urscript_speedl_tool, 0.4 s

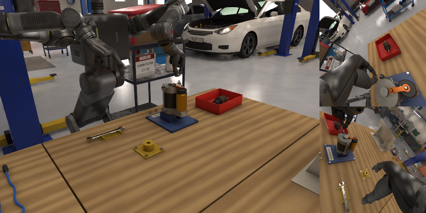R -198 230 870, 0 100 0, 97 0 -23, 92, tips 15 -7 124, 24 100 125, 6 100 125, -10 40 66, -22 39 59. L 80 286 1078, 0 100 0, -62 0 -79, 1, tips 15 -35 124, 16 -58 126, 7 -45 63, -10 -43 56, -22 -42 51. Base. Camera 1312, -1 39 92, 100 2 0

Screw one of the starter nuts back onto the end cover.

speedl(in_tool([0.000, 0.000, 0.000, 0.00, 0.00, 0.00]), a=5) # right
rq_move(10) # right
set_thumb([0.000, 0.000, 0.000]) # right
set_index([0.000, 0.000, 0.000]) # right
set_middle([0.000, 0.000, 0.000]) # right
set_ring([0.000, 0.000, 0.000]) # right
set_little([0.000, 0.000, 0.000]) # right
speedl(in_tool([0.018, 0.005, 0.029, 0.00, -0.01, -0.14]), a=5) # left
rq_move(255) # left
set_thumb([0.000, 0.000, 0.000]) # left
set_index([0.000, 0.000, 0.000]) # left
set_middle([0.000, 0.000, 0.000]) # left
set_ring([0.000, 0.000, 0.000]) # left
set_little([0.000, 0.000, 0.000]) # left
set_base([0.000, 0.000, 0.000])
